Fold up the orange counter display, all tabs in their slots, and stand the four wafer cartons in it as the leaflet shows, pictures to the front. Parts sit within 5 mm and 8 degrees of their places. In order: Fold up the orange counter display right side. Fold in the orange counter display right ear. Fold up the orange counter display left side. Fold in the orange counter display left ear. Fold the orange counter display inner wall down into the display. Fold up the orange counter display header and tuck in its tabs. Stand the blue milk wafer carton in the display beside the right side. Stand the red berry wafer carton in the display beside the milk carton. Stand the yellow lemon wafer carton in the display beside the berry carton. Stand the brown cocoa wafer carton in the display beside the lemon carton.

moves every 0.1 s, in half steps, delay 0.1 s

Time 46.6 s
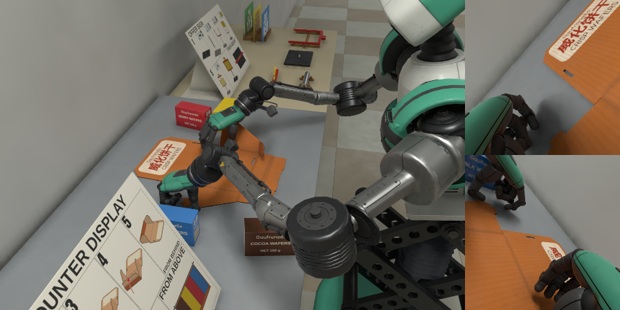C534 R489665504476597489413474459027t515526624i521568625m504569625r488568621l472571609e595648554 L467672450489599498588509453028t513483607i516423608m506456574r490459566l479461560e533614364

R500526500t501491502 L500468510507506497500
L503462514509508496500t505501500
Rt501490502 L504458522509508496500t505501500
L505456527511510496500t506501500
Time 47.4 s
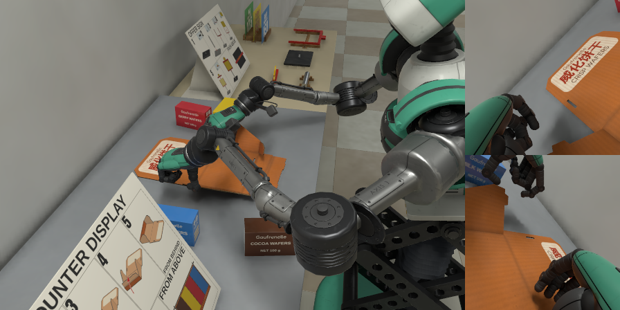C534 R489665504476597489413474459027t514526624i521568625m504569625r488568621l472571609e595648554 L469656456493599511583511445029t514484607i516423608m506456574r490459566l479461560e533609363

L515480556511510494500
L516490560511512494500
L516500560511512494500t504502500
Rt502488501 L516506560511510494500
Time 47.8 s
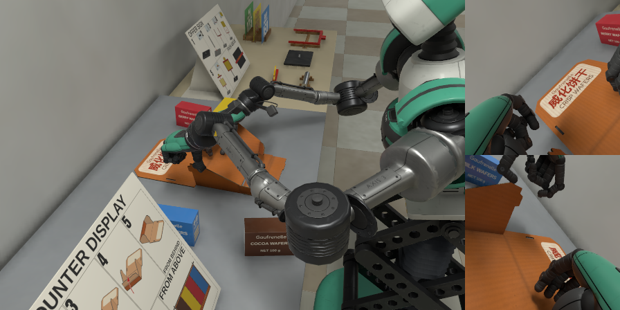C534 R489665504476596489413474459027t515527624i521568625m504569625r488568621l472571609e595648554 L472649467499598519578513439027t519482606i516423608m506456574r490459566l479461560e530608367

L515514558511510494500
Rt501487501 L515520556511510494500t500504501
L513520555509510496500t499503501
Rt501487502 L512520551t498502500e488508531
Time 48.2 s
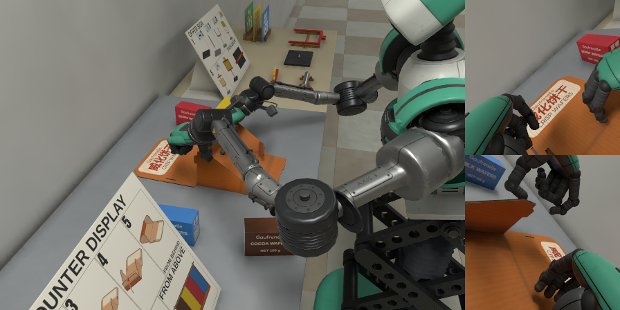C534 R489665505476596489413474459027t516526624i521568625m504569625r488568621l472571609e595648554 L476651479506596526574514434029t521484607i516423608m506456574r490459566l479461560e528611373

Rt501487502 L511526545t497501500
L510528539t496500500
L506526529
Rt501486502 L501516516t497499499
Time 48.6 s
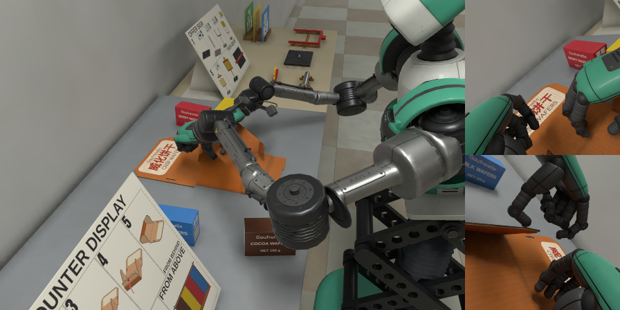C534 R489665505476596489413474459027t516526624i521568625m504569625r488568621l472571609e595648554 L479655488507596528572515433031t518485607i516423608m506456574r490459566l479461560e526613379

hold
hold
Rt501487502 L492484479
L483468456
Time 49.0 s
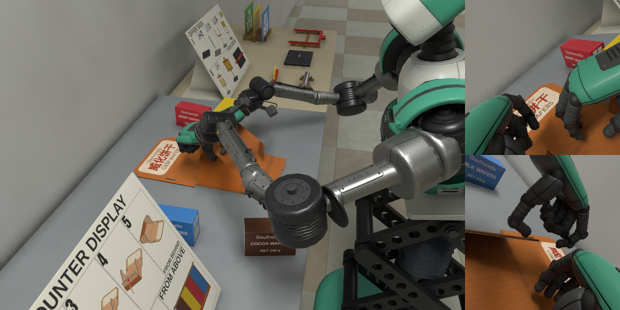C534 R489665505476596489413474459028t515526624i521568625m504569625r488568621l472571609e595648554 L480657490507596528572515433029t515484607i516423608m506456574r490459566l479461560e525614380

Rt500487502 L477464435496494503500
L476474429493490503500
L477482435491490504500t501500500
L483486442489492504500
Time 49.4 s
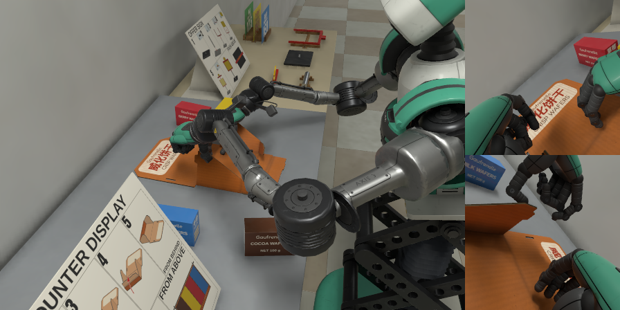C534 R489665504476596489413474459028t515526624i521568625m504569625r488568621l472571609e595648554 L476650478504596526575515435029t515484607i516423608m506456574r490459566l479461560e528611372

L496484438489494508500e522476455
L518480433492500514500
L562490449499512516500
L603504474504524520500
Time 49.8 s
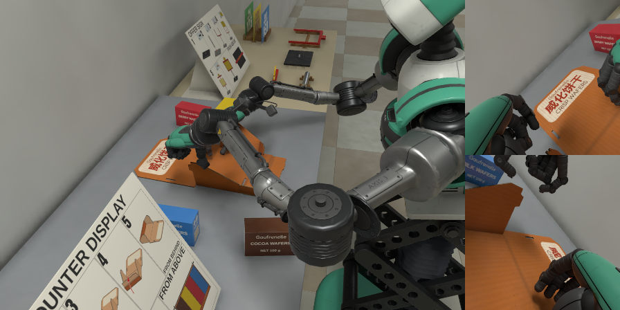C534 R489665505476596489413474459028t516526624i521568625m504569625r488568621l472571609e595648554 L475646464496598520576516437029t516484607i516423608m506456574r490459566l479461560e533607362

L624512488506532521500
L627516492508534523500
L611530495508530519500
L589550497505524513500
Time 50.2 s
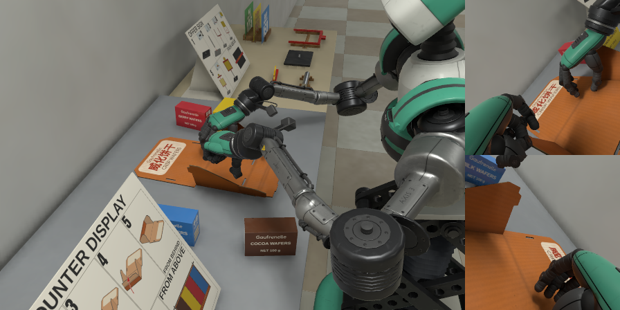C534 R489665504476596489413474459028t515526624i521568625m504569625r488568621l472571609e595648554 L499647460485595527559530425029t516484607i516423608m506456574r490459566l479461560e546606347

L553574498503516507500
L520584500
Rt500487502 L502572502
L501546506
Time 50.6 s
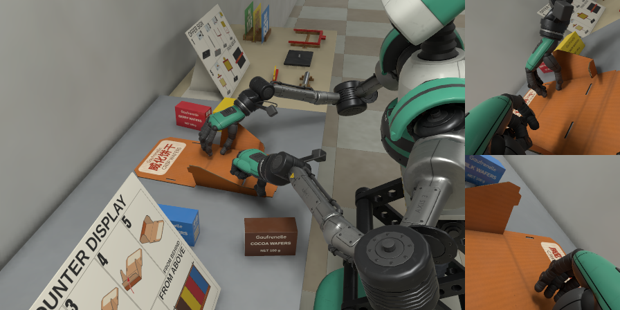C534 R489665504476596489413473459028t515526624i521568625m504569625r488568621l472571609e595648554 L511660459481593531547537420029t516484607i516423608m506456574r490459566l479461560e553610343

L508522519e486512513
L515506534e479516518
L513496544
L506492550
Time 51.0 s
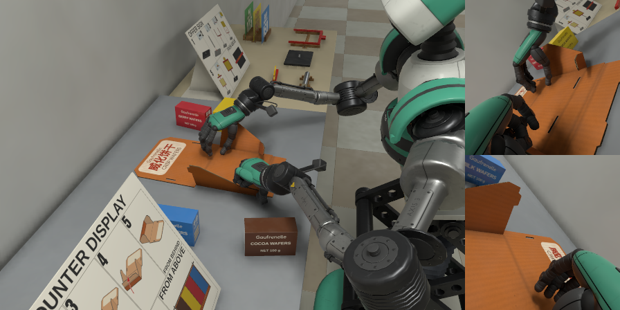C534 R489665504476596489413474459028t515526624i521568625m504569625r488568621l472571609e595648554 L513666462482593532547537420029t516484607i516423608m506456574r490459566l479461560e550613346

L494488552
L483484550
L472484546500494500500
L461488540500488500500
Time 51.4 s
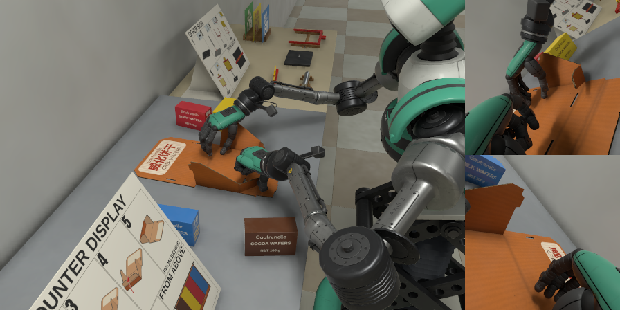C534 R489665504476596489413474459028t515526624i521568625m504569625r488568621l472571609e595648554 L513663472482593531547536420029t516484607i516423608m506456574r490459566l479461560e544618353

L451492532500484500500t501499500
Rt501487502 L445496523500480500500
L443502513500480500500e481508528
L443504503500482500500
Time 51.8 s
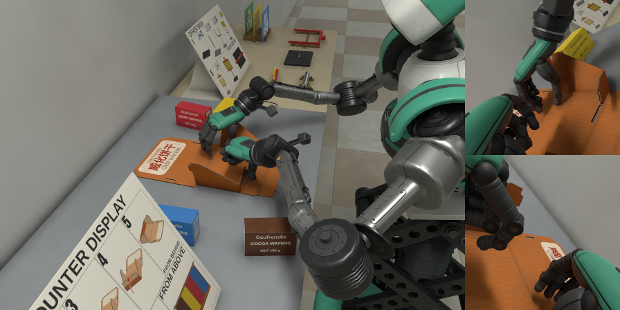C534 R489665504476596489413474459028t515526624i521568625m504569625r488568621l472571609e595648554 L504661479479593529556536425029t517483607i516423608m506456574r490459566l479461560e538622362

L448508494500484502500
L457506490500486502500t499500500
L489492496500496500500
L523472506500508500500
